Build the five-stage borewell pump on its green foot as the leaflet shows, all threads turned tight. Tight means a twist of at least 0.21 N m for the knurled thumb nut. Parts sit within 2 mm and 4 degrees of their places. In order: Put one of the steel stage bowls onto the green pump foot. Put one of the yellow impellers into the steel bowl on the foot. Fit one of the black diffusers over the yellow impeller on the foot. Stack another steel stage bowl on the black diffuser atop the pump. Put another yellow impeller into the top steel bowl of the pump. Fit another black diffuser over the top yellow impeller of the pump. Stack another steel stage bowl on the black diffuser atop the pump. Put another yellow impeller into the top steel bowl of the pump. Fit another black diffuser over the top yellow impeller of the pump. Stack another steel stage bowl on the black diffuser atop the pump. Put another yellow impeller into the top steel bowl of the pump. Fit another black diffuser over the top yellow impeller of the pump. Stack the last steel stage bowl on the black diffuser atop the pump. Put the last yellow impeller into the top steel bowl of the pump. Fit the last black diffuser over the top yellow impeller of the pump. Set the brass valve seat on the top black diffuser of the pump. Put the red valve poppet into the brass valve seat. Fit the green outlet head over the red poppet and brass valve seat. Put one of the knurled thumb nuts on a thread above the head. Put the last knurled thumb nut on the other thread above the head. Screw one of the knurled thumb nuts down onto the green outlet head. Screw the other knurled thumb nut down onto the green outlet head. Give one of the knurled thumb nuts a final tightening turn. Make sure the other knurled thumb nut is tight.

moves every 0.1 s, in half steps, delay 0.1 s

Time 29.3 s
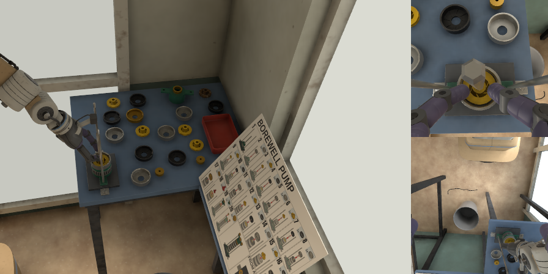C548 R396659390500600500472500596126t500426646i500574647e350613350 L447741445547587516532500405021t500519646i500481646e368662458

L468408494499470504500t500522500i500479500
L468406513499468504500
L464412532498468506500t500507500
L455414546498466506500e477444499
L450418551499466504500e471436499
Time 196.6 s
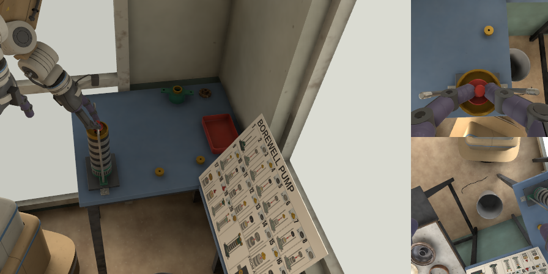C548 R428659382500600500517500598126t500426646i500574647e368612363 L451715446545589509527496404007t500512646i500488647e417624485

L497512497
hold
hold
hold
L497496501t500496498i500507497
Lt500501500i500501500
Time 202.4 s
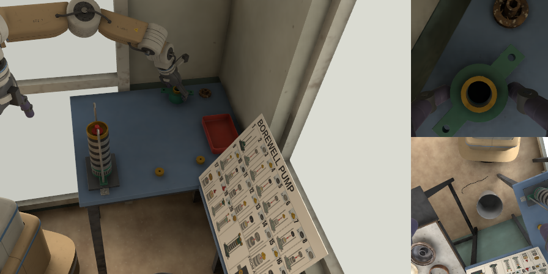C548 R428659382500600500517500598126t500426646i500574647e368612363 L504761532526593526571500430056t500536646i500464647e433677510

Lt500495499i500507499
L496496499t500485496i500523494
Lt500474492i500538487
Lt500471490i500542483
Lt500470490i500543483
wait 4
L494494500
hold
hold
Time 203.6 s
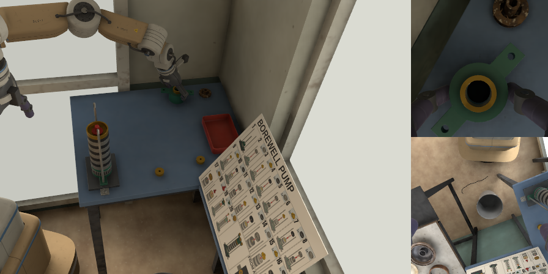C548 R428659382500600500517500598126t500426646i500574647e368612363 L503761533526593526571500430051t500533646i500466646e433677510

hold
L496480499
L495462496
L485438487502500501500
L476414477
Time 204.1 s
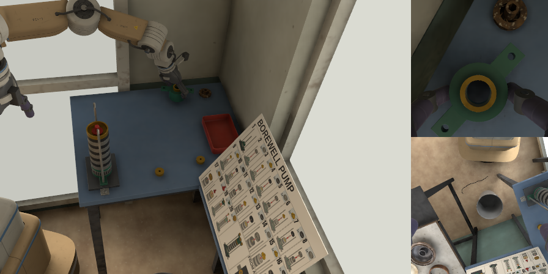C548 R428659382500600500517500598126t500426646i500574647e368612363 L503757532526593526571500430051t500533646i500466646e432672512

L469400465
L464402455
L460418443
L457438431
L455454424499500502500e493460489
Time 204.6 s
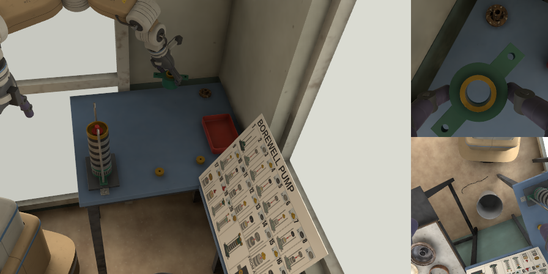C548 R427659382500600500517500598126t500426646i500574647e368612363 L496736523527592527571500430051t500533646i500466646e427659517

L454456415499504502500e492448480
L455446418499514502500e485442482
L456432422499526502500e478438484
L456424429499532502500e471434486
L459420432499536502500e466438487
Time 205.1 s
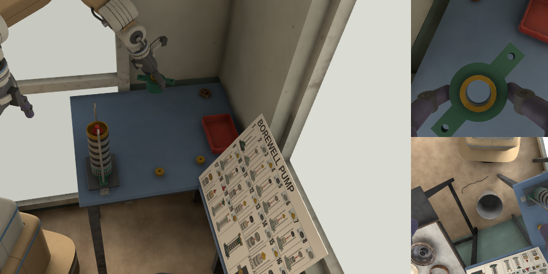C548 R428659382500600500517500598126t500426646i500574647e368612363 L484720500530592523560500420051t500533646i500466646e420641515

L462418435499538502500e468448489
L464414436499540502500e468452488
L466414438499538502500e464448482
L462412435499538502500e461448477
L461418433499538502500e467458479
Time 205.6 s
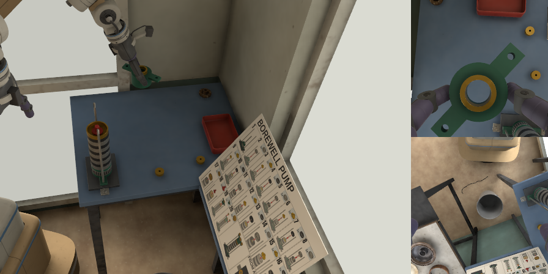C548 R428659382500600500517500598126t500426646i500574647e368612363 L474699483536593511529500404051t500533646i500466646e410627512

L462422431499538502500e473466479
L459426426500540500500e475468475
L458438423500538500500e479472474
L455456418499536502500e485480474
L455480420499536502500e494488479
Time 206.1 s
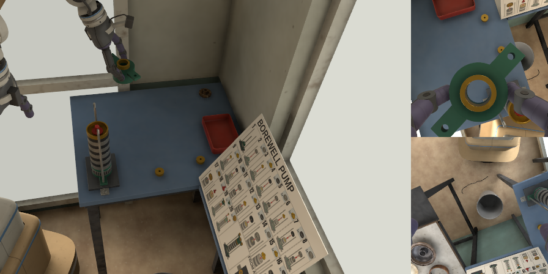C548 R428659382500600500517500598126t500426646i500574647e368612363 L464681464538593498494501400051t500533646i500466646e403619506

L460518430500534500500e508504494
L467548445500534500500e529522507
L476572463499534502500e540536519
L484584478497534501500e540542526
L489578488497530501500e534540526
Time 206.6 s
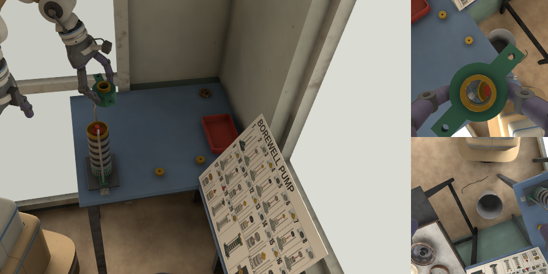C548 R428659382500600500517500598126t500426646i500574647e368612363 L456693449535593487463501407051t500533646i500466646e409625508

L494558494497524501500e525532519
L494528498
L496504499500504500500
hold
hold
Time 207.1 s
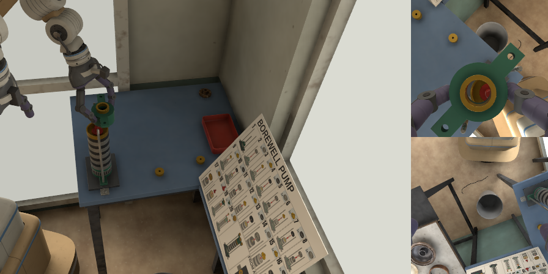C548 R428659382500600500517500598126t500426646i500574647e368612363 L455704448532593482450500414051t500533646i500466646e413629510

hold
hold
L498496499
L499496497
hold
hold
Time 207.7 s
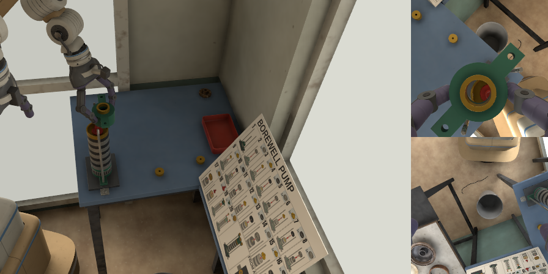C548 R428659382500600500517500598126t500426646i500574647e368612363 L456705448532593482450500414051t500533646i500466646e413629510

hold
L481496494
L468498489
L473500491500498500500
L485504495
L492506498
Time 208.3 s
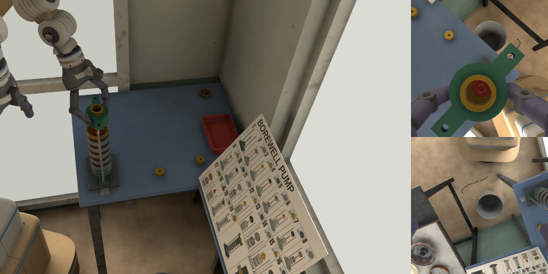C548 R427659382500600500517500598126t500426646i500574647e368612363 L451705447532593482451500413051t500533646i500466646e413629510

L496506499
L498508499
L497510497
hold
L496498499
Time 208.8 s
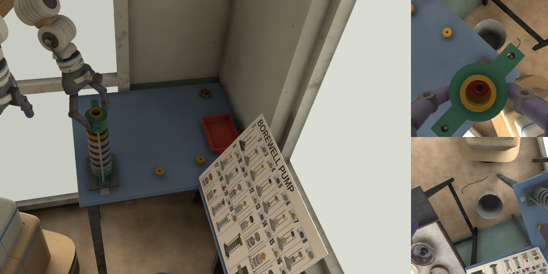C548 R428659382500600500517500598126t500426646i500574647e368612363 L451709447532593482450500413051t500533646i500466646e414630510

hold
hold
L498502499
L498510499
L496512499
L496506499
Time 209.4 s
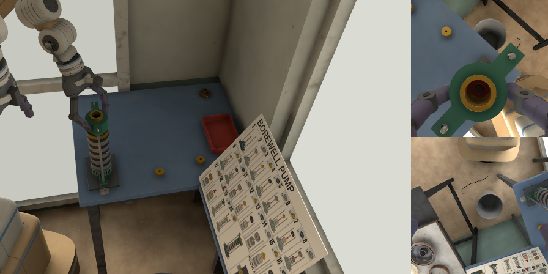C548 R428659382500600500517500598126t500426646i500574647e368612363 L451712447532593482450500413051t500533646i500466646e415631509

L496500499
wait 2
L499498497t500485496i500523494
Lt500501500i500501500
L496496499t500502500i500498500
Lt500503500i500497500
hold
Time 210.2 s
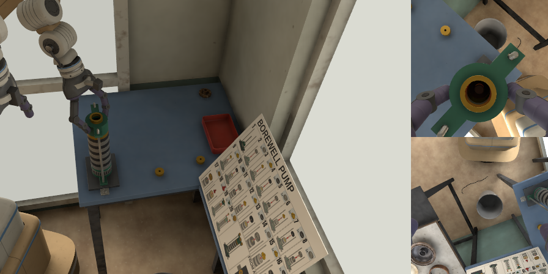C548 R428659382500600500517500598126t500426646i500574647e368612363 L451713447532593482450500413058t500537646i500462646e416631509

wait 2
Lt500501500
hold
Lt500501500
hold
L499480497
L499450497
L503438499
L511444499499500497500
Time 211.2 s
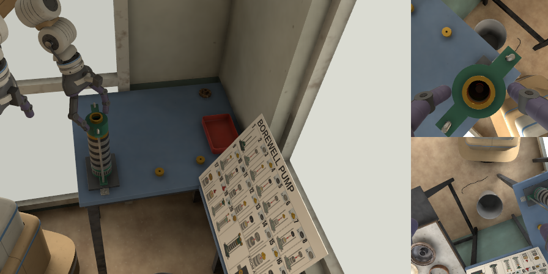C548 R428659382500600500517500598126t500426646i500574647e368612363 L451708447532593482451500413059t500538646i500462646e414630510

L529466501t500489500i500512500e492492498
L549488505499500497500t500493500i500510499
L563516512499500496500t500497500i500503500
L568542522497500495500t500496500i500504500
L564558529498500493500t500489498i500515497
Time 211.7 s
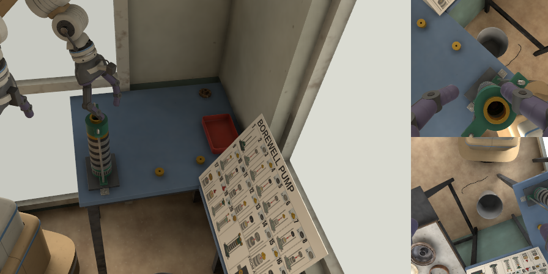C548 R428659382500600500517500598126t500426646i500574647e368612363 L464704449534592480450500413045t500531646i500470646e415632511

L559568532498500493500t500496500i500504500
L555576526498500493500t500493499i500511498
L551580519498500493500t500503501i500495502
L544584506498500493500t500503501e533550496
L539588492496500492500e537560491
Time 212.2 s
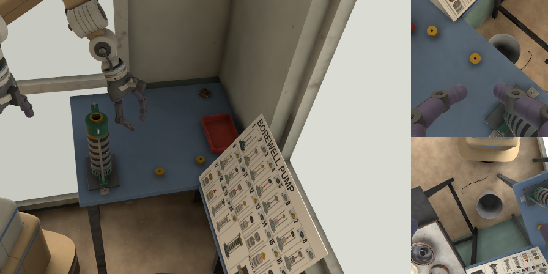C548 R428659382500600500517500598126t500426646i500574647e368612363 L480724456538590479450500413029t500524645i500478646e424646512

L535590484e537570489
L533592481496500494500
L530588478496500492500
L528584478
L523572482497500495500
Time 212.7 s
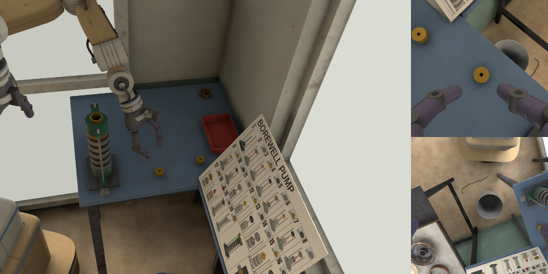C548 R428659382500600500517500598126t500426646i500574647e368612363 L490749452541588477450500413036t500527646i500474647e433663507

L520560485497500495500
L510538489497500495500
L502514494
hold
hold
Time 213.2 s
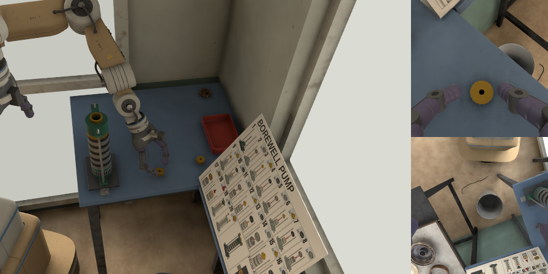C548 R428659382500600500517500598126t500426646i500574647e368612363 L495761449544587475450500413036t500527646i500474647e435670504

L497498497
L497500497
L493502496
L492508498
L494514498
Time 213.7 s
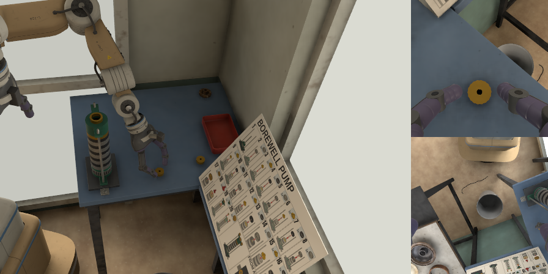C548 R428659382500600500517500598126t500426646i500574647e368612363 L494762449544586475450500413036t500527646i500474647e435671504

L498516499t500495500i500505500
L499514497
L497508497t500495500i500506500
Lt500495500i500506500
Lt500495500i500506500
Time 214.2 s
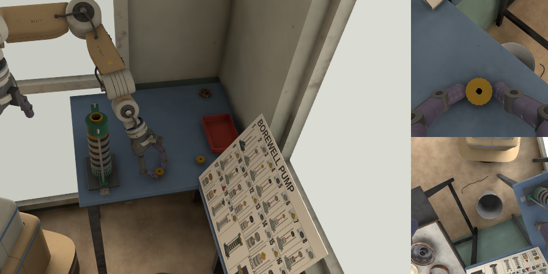C548 R428659382500600500517500598126t500426646i500574647e368612363 L494766449544586475450500413025t500521646i500479647e436673503

L498496499499500502500t500498500i500503499
L498498499t500495498i500510497
Lt500491496i500515494
Lt500494498i500510497
Lt500496498i500507497
Li500507498
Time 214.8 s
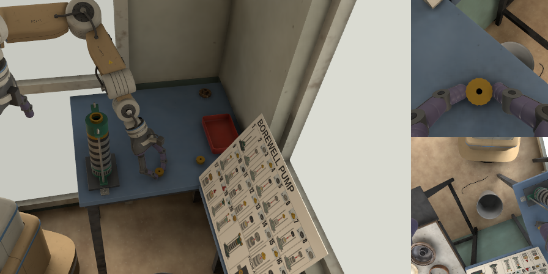C548 R428659382500600500517500598126t500426646i500574647e368612363 L494766449543587475450500413023t500520646i500480647e436673503

L498490499
L498476499501500498500
L491454501501494498500
L477434507500484500500
L467418512500474500500t500495499i500508498
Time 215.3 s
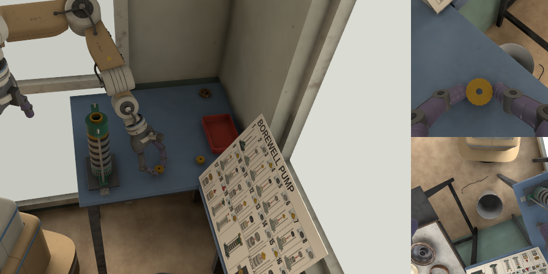C548 R428659382500600500517500598126t500426646i500574647e368612363 L493759449544586476453500412024t500521646i500480647e434667505

L463408515500468500500t500494498i500510497
L463404517502466501500t500492498i500511496e484434497
L461402517501466503500t500491497i500513495e482430490
L460400514501466503500t500490497i500514495e481434487
L456404511502466501500t500489496i500516494e480438483
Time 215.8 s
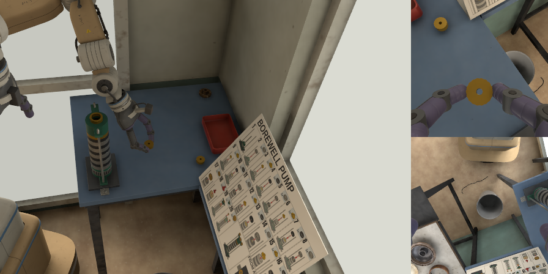C548 R428659382500600500517500598126t500426646i500574647e368612363 L483735454549586490480500402023t500520646i500481646e429650507

L451404507502466501500e477432474
L447408502501466503500e468422464
L441410495501466503500e452408453
L435412493502466501500e438402446
L432416495502466501500e434414451
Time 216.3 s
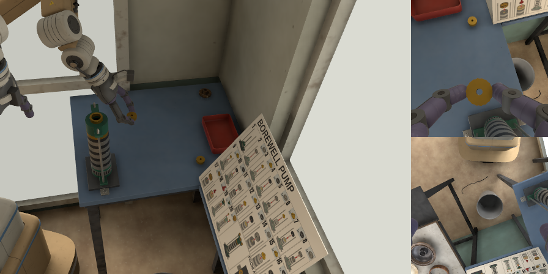C548 R428659382500600500517500598126t500426646i500574647e368612363 L469710456550586505511499401022t500520646i500481646e417628498

L427426497501466503500e437434460
L427446499501470503500e440448466
L431474505501474503500e452462474
L443500507501478503500
L463522505499482502500
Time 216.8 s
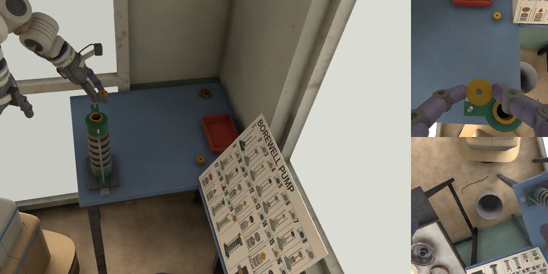C548 R427659382500600500517500598126t500426646i500574647e368612363 L451697457547586519538500407022t500520646i500481646e403615490

L481524500499488502500
Lt500493498i500511497
L494500498t500496499i500506498
hold
Li500507498
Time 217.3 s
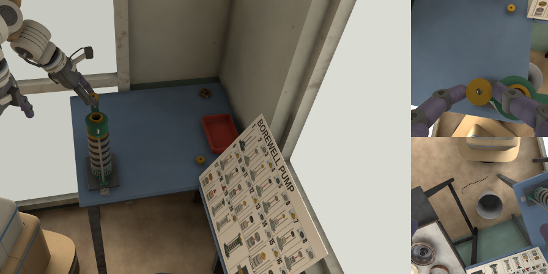C548 R428659382500600500517500598126t500426646i500574647e368612363 L448701458545587522544500410024t500520646i500480647e405616488

L498500499
L498504499
L498508499
L498508499
L496510499
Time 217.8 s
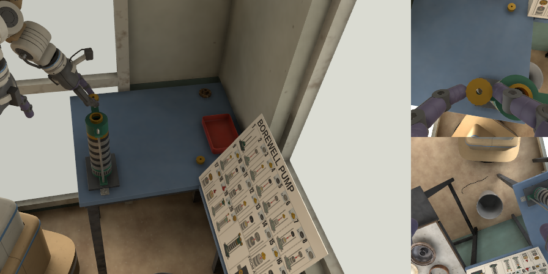C548 R428659382500600500517500598126t500426646i500574647e368612363 L448703458545587522544500410024t500520646i500480647e406616488

L496510499
L496510499
L496510499
L496506499
L496502499
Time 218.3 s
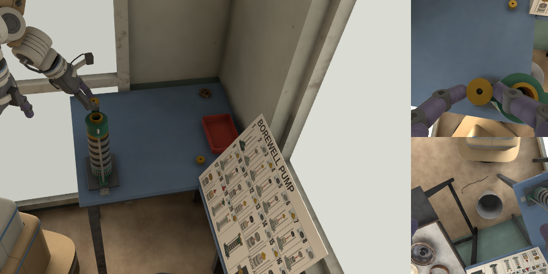C548 R428659382500600500517500598126t500426646i500574647e368612363 L448707458545587522544500410024t500521646i500480647e408617487

Lt500494498i500508497
Lt500493498i500510497
Lt500491497i500511496
L498498499t500496499i500505499
Lt500501500i500500501
Lt500503500i500498500
Lt500503500i500497500
Lt500502500
Li500498500
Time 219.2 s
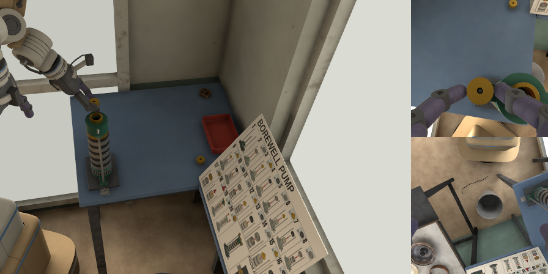C548 R428659382500600500517500598126t500426646i500574647e368612363 L448707458545587522544500410030t500524646i500478647e408618487

Li500498500
L496488499
L496476499
L507466498501502498500
L521460501501508498500
L545468504500514500500t500503500i500497500
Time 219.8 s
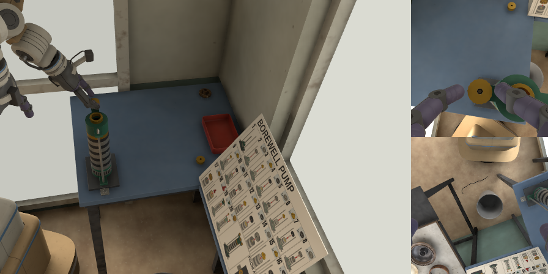C548 R427659382500600500517500598126t500426646i500574647e368612363 L449702458546586521543500410031t500524646i500476647e405616490

L573486507500520500500e518514521
L588512508501522498500i500498500
L586540507501524498500
L582562506501526498500
L573572507501526498500e559568526
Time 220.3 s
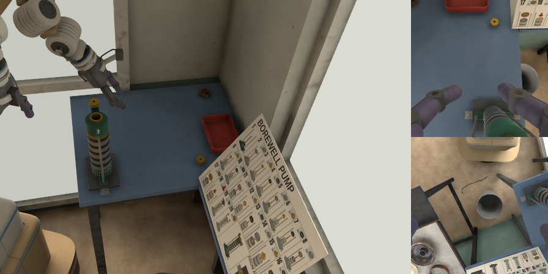C548 R428659382500600500517500598126t500426646i500574647e368612363 L470705460548587512524501403037t500527646i500474647e415625495

L565578507499526497500e561582533
L564584504499526496500e559594538
L563586506499526496500e551594531
L563584506499526497500e540592526
L566582505499526497500e533590521
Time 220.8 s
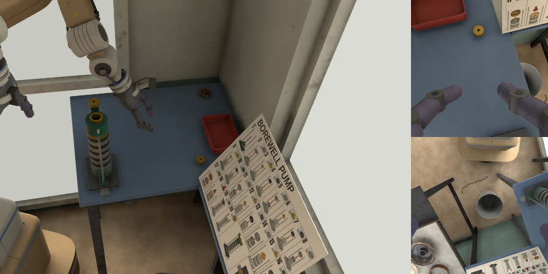C548 R428659382500600500517500598126t500426646i500574647e368612363 L489728461549587501500501400037t500527646i500474647e429648503

L570580504499526497500
L574574505499526497500e525576495
L577568504499526497500e523572482
L578562505499524497500e523568468
L580560505499524497500
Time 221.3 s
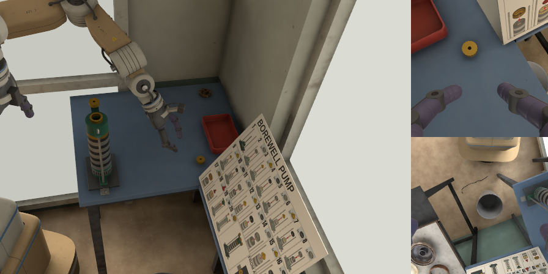C548 R428659382500600500517500598126t500426646i500574647e368612363 L510749463547587489477500403037t500527646i500474647e436667499

L570552504499522497500
L554540501499516496500
L534522499499510496500
L512506496
hold
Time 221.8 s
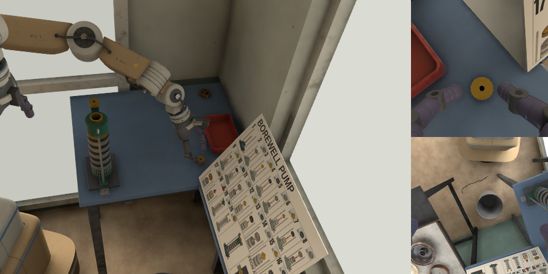C548 R428659382500600500517500598126t500426646i500574647e368611363 L526761464546587482463500407037t500527646i500474647e439681485

hold
hold
hold
hold
L492496499
hold
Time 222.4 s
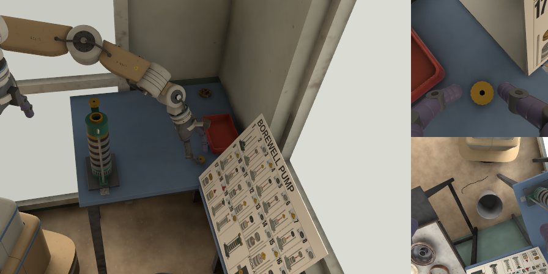C548 R428659382500600500517500598126t500426646i500574647e368611363 L526761464547587481463500407037t500527646i500474647e439681486

hold
L494496498
L494496498500502500500
L494496498
L492500498
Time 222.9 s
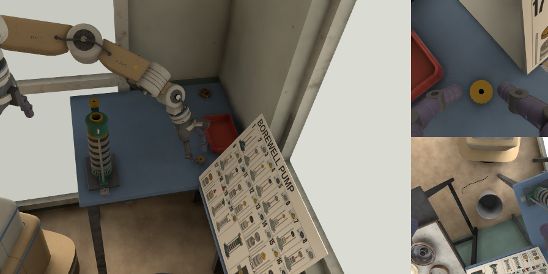C548 R428659382500600500517500598126t500426646i500574647e368611363 L525761464546587481462500408037t500527646i500474647e439681486

L493506496
L495512496
L494516498t500495500i500505500
L494512498
L494510498t500495500i500505500
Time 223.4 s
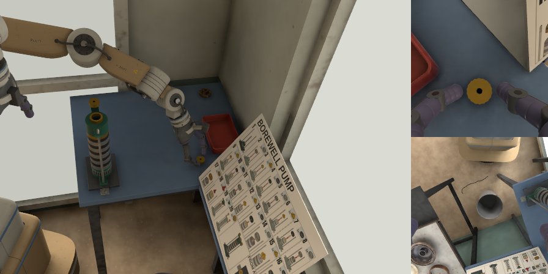C548 R428659382500600500517500598126t500426646i500574647e368611363 L525765463546587481462500408030t500523646i500477647e439684484

Lt500495500i500505500
Lt500495500i500506500
Lt500498500i500501500
Lt500496498i500507497
Lt500492497i500513495
Lt500489495i500517493
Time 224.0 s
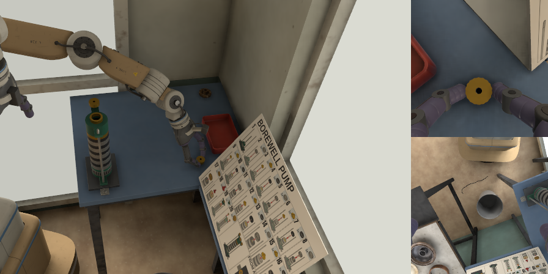C548 R428659382500600500517500598126t500426646i500574647e368611363 L525766463546587481462500408023t500520646i500480646e439685484

Lt500493497i500511496
Lt500496499i500507498
hold
hold
Li500506498
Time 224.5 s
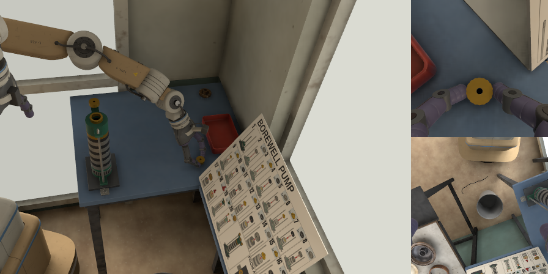C548 R428659382500600500517500598126t500426646i500574647e368611363 L525766463546587481462500408023t500520646i500481646e439685484

L496494501
hold
L494496500
hold
hold
L494480498
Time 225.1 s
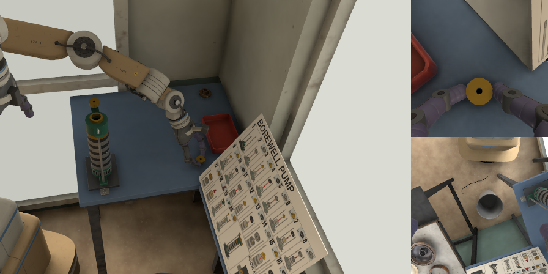C548 R428659382500600500517500598126t500426646i500574647e368611363 L525766463546587481462500408023t500520646i500480646e439685484

L490466497
L468454489
L442444479
L425434471t500494498i500507498
L418430467i500509497
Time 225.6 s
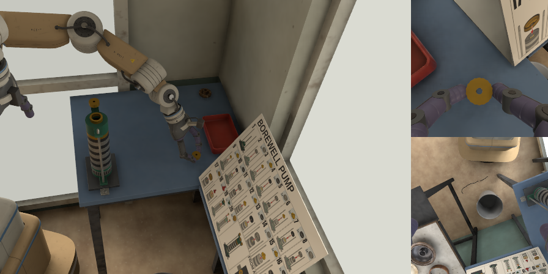C548 R428659382500600500517500598126t500426646i500574647e368611363 L517755460547586481462500407023t500520646i500480646e437671498

L420428468t500492497i500511497
L422424468t500491497i500512496
L428420470t500490496i500514495
L433416474t500490496i500516494
L437414475
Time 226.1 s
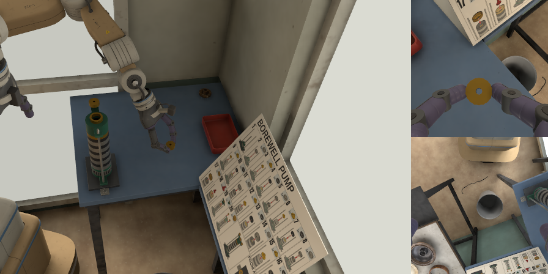C548 R428659382500600500517500598126t500426646i500574647e368611363 L497735452547586481462500408022t500519645i500480646e431655507

L437412475e476440496
L437408473
L439410474
L435410472
L432416471
